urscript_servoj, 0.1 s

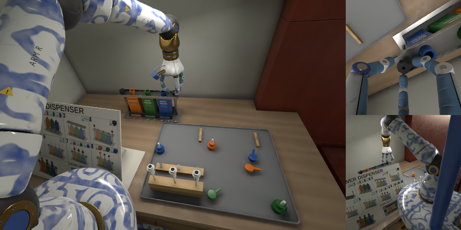R joints -11 56 -39 73 35 63 -60, 625 -101 151, 0 0 -100, 87 50 0, 38, tips 0 -27 147, 24 14 146, -23 13 146. Torso joints 573. Base. Camera 65 -242 538, 71 21 -68, 20 -98 -9
servoj([-0.1970, 0.9715, -0.6759, 1.2673, 0.6175, 1.1059, -1.0525])
rq_move(186)
set_thumb([0.000, -0.027, 0.147])
set_index([0.024, 0.014, 0.146])
set_middle([-0.023, 0.013, 0.146])
set_torso([0.573])
set_base([0.000, 0.000, 0.0000])

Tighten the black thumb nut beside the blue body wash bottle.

servoj([-0.1384, 0.9386, -0.5594, 1.2639, 0.5100, 1.0773, -1.4989])
set_thumb([0.000, -0.028, 0.147])
set_index([0.024, 0.014, 0.147])
set_base([0.000, 0.000, -0.0003])
